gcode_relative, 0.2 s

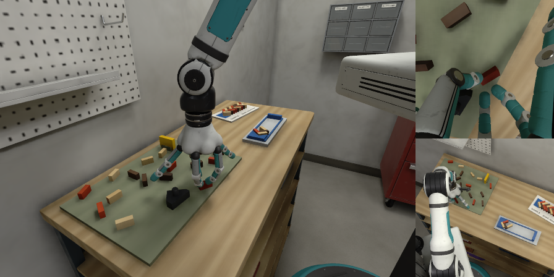R 195 519 867, 0 0 -100, -97 -25 0, 21, tips 0 -18 147, 111 -36 131, 11 15 147, -11 15 147, -112 -36 131. Base. Camera -266 585 1207, 88 -16 -45, -20 -98 -3

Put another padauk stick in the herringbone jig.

G91 G1 X1.4 Y-6.3 Z-12.4 A0.0 B0.0 C-0.5 S11.2
M100 (thumb) 0.0 3.0 0.0
M100 (middle) -1.0 -1.0 0.0
M100 (ring) 1.0 -1.0 0.0
